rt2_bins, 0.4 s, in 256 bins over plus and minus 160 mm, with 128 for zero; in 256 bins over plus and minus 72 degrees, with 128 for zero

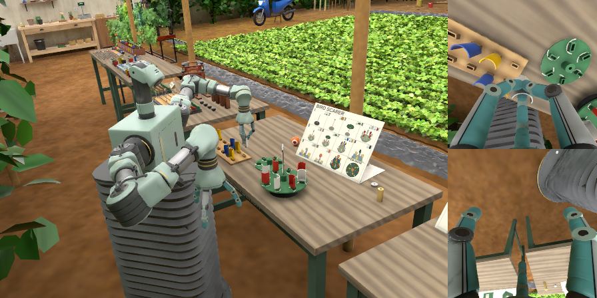R 368 -290 278, 1 0 -100, -1 100 0, 142, tips 0 -82 147, 71 41 147, -71 41 147. L 248 583 132, 0 0 -100, 98 21 0, 0, tips 0 6 145, 6 -3 145, -8 -5 146. Base. Camera 744 -1220 942, -30 86 -42, 95 29 -9

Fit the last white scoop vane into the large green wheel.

0 128 128 128 128 128 128 0 128 128 128 128 128 128 128 128 128 155 106 133 128 128 158 227 128 128 128 128 128 128 128 128 128 128 128 128
